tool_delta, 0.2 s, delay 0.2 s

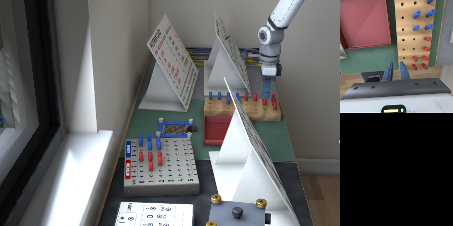R 340 771 1777, -1 100 0, 8 0 100, 18. Base. Camera 880, 0 43 90, 100 0 0

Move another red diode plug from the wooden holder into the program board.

R460528519500499503500
